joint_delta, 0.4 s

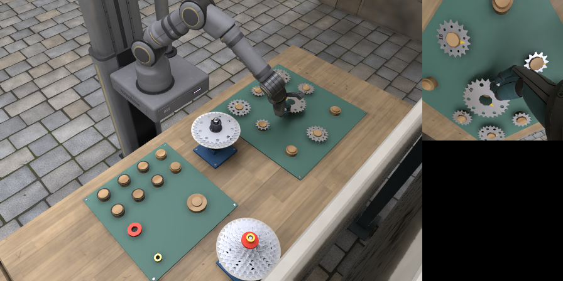R joints -21 40 -4 89 43 49 80, 505 274 58, 0 92 -39, 0 -39 -92, 0, tips 17 55 94, 16 60 105, 3 61 105. Torso joints 504. Base. Camera 915 -550 892, -45 46 -77, 70 71 1

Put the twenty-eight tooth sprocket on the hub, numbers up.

R528480518512530512468500t499507495i501488498m500495498 B500500500
